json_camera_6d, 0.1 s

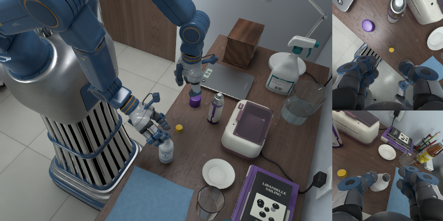R -11 64 809, 75 61 25, -14 52 -84, 37, tips 0 -30 116, 15 29 117, -15 29 117. L 74 -82 856, -1 63 78, 38 72 -58, 38, tips 0 31 116, 15 -29 118, -15 -29 118. Camera 1631, 1 -62 -78
{"right": {"position": [-0.011, 0.064, 0.809], "rotation": [0.647, -0.591, -0.482, -0.145, 0.525, -0.839], "gripper": 0.037, "thumb": [0.000, -0.030, 0.116], "index": [0.015, 0.029, 0.117], "middle": [-0.015, 0.029, 0.117]}, "left": {"position": [0.074, -0.082, 0.856], "rotation": [0.923, -0.292, 0.248, 0.383, 0.723, -0.575], "gripper": 0.038, "thumb": [0.000, 0.031, 0.116], "index": [0.015, -0.029, 0.118], "middle": [-0.015, -0.029, 0.118]}}

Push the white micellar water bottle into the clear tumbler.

{"right": {"position": [-0.004, 0.077, 0.819], "rotation": [0.647, -0.592, -0.481, -0.144, 0.525, -0.839], "gripper": 0.037, "thumb": [0.000, -0.030, 0.116], "index": [0.015, 0.029, 0.118], "middle": [-0.015, 0.029, 0.118]}, "left": {"position": [0.074, -0.082, 0.856], "rotation": [0.924, -0.292, 0.248, 0.383, 0.723, -0.575], "gripper": 0.038, "thumb": [0.000, 0.031, 0.116], "index": [0.015, -0.030, 0.118], "middle": [-0.015, -0.030, 0.118]}}
